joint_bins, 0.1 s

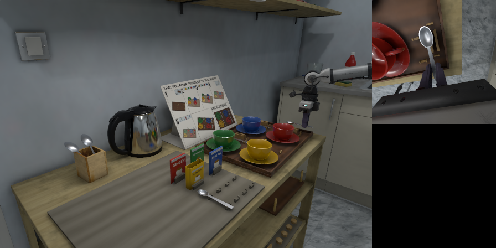R joints 73 94 -103 105 -90 77 11, 696 -182 65, 0 0 -100, 35 -94 0, 10. Torso joints 674. Base. Camera 10 827 461, 83 -44 -34, -47 -88 -1

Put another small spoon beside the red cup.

125 127 127 129 127 128 132 1 128 128 128 128
